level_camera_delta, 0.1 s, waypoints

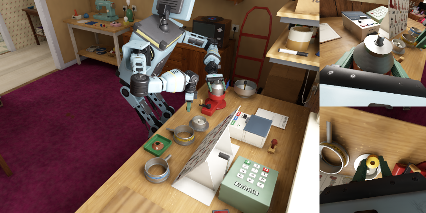R 153 822 1134, -1 100 0, 17 1 99, 32. L 365 805 1311, 8 33 -94, -100 -1 -9, 85. Base. Camera 1687, -2 58 81, 100 3 0

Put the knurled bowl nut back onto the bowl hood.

R570440560500487499487 L501502500501500500485 B500500500
